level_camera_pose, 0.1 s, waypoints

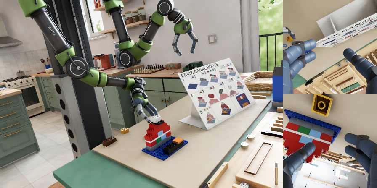R -12 373 919, 39 72 -57, 54 33 78, 49, tips 0 -34 145, 12 33 147, -12 33 147. L 208 92 1039, 0 100 0, 100 0 4, 46, tips 0 32 146, 12 -30 146, -12 -31 147. Base. Camera 467, -4 25 97, 99 17 0
R497593480539572443554533578049t500500500i500500500m500500500 L552523510500600500600500504046t500500500i500500500m500500500 B500500500

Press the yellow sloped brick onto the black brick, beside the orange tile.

R498594479535578448587493548050 L552523510500600500600500503046t500500499
